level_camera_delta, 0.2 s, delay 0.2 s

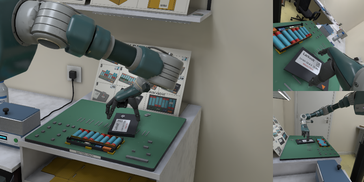R -24 624 1403, -2 100 5, -99 -3 11, 96, tips 15 -12 123, 23 103 125, 6 106 125, -10 40 66, -21 39 60. Base. Camera 677, 2 34 94, 100 -4 0

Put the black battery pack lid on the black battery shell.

R500501499500500500500t500500500i501502499m500499500r500500499l501500500 B500500500
